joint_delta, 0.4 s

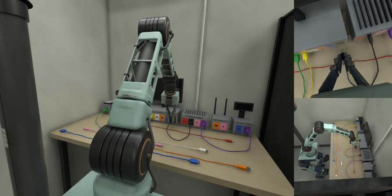R joints -3 31 1 89 -3 42 6, 649 32 62, 30 0 -95, 0 -100 0, 11. Torso joints 263. Base. Camera -218 -155 363, 91 37 -19, 38 -92 2

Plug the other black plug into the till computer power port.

R500516497480499502502489
